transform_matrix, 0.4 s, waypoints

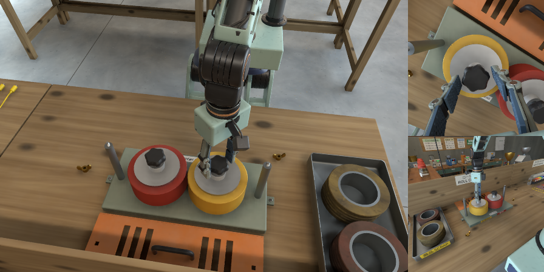R 523 11 160, 1 0 -100, 71 -70 0, 62. Base. Camera 909 30 729, -63 -9 -77, -15 99 1
matrix: 0.700 0.714 0.010 0.523 0.714 -0.700 0.003 0.011 0.009 0.005 -1.000 0.160; gripper: 0.062
base: 0.000 0.000 0.000

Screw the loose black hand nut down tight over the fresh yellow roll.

matrix: -0.192 0.981 0.010 0.522 0.981 0.192 0.000 0.011 -0.002 0.010 -1.000 0.161
